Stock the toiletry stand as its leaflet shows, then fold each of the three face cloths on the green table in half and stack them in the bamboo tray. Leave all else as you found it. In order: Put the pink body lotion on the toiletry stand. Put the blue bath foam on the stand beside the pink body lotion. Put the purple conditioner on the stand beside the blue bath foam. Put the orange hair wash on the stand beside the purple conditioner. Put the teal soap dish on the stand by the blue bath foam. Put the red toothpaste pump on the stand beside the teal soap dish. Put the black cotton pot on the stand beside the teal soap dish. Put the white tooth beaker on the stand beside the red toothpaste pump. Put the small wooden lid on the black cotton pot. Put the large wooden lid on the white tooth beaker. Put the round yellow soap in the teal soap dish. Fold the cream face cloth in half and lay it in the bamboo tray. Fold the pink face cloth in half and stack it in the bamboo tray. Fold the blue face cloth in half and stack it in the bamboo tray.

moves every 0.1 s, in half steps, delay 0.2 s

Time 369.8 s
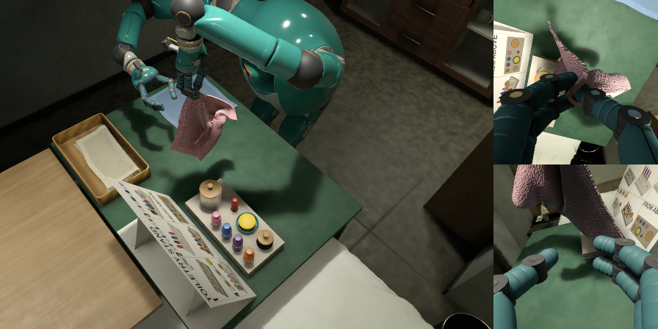C554 R447714461569514429427521434034t500474645i512525646m488525646e410707578 L473675432500600500556500583000t500505646i512494647m488494647e541648425

hold
hold
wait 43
R503492493498498502500t500496500i500504500m500504500
R503482487497494503500
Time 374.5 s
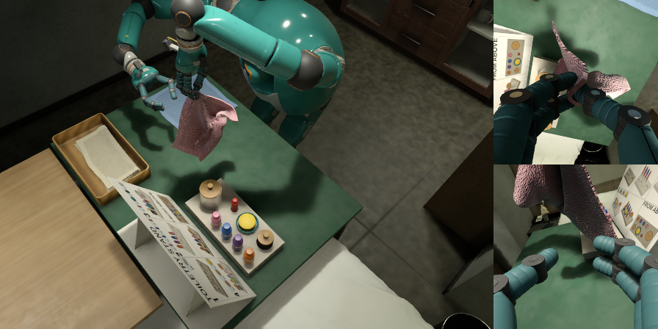C554 R447714461569514429427521435034t500474645i512525646m488525646e410707578 L473675432500600500557500582000t500505646i512494647m488494647e541648425

R505474478495488503500
R506466472495484505500
R509458467493482506500
R510452463494480508500
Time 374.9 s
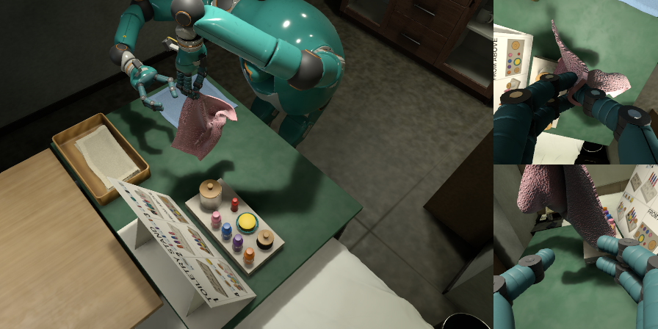C554 R448709457574514434432517428041t500470645i512529646m488529646e409707570 L473675432500600500557500582000t500505646i512494647m488494647e541648425

R512450460492478508500
R511448459492478508500
R511448459492478508500
R513448458492478508500
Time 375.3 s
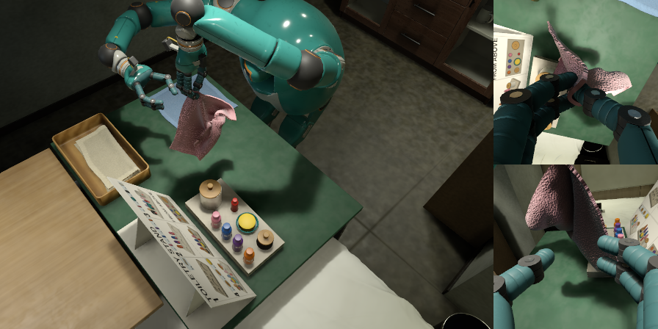C554 R451699448582515445444509418042t500470645i512529646m488529646e410704554 L473675432500600500557500582000t500505646i512494647m488494647e541648425

R521454458494480508500e525466420
R531464458493484506500e526470426
R536480467495490503500e520482452
R535496476498496502500
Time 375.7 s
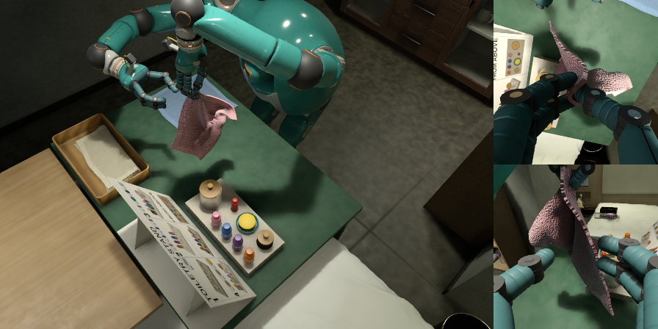C554 R455689440589517458457501410042t500470645i512529646m488529646e415698536 L473675432500600500557500582000t500505646i512494647m488494647e541648425

R529500483
R520504489500500500500
R511502495
hold
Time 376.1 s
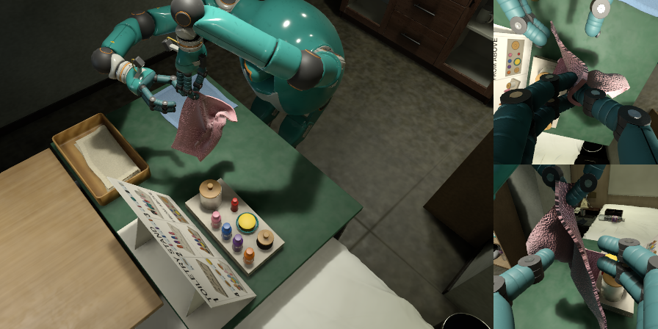C554 R462689436590518459459500409042t500470645i512529646m488529646e417697532 L473675432500600500557500582000t500505646i512494647m488494647e541648425

R500500500
hold
hold
hold
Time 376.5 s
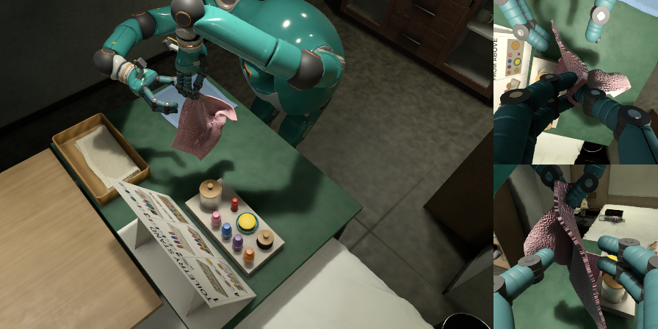C554 R462689436590518459459500409042t500470645i512529646m488529646e417697532 L473675432500600500557500582000t500505646i512494647m488494647e541648425

hold
hold
hold
hold
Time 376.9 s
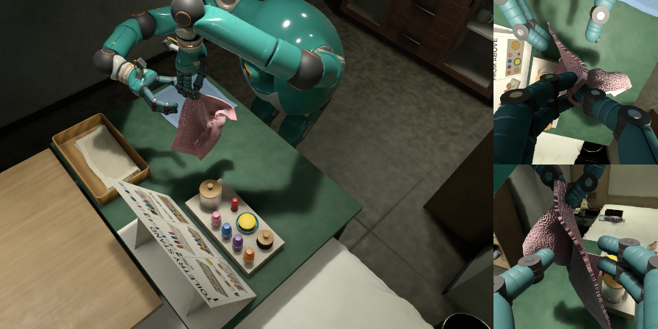C554 R462689436590517459459500409042t500470645i512529646m488529646e417697532 L473675432500600500557500582000t500505646i512494647m488494647e541648425

hold
hold
hold
hold
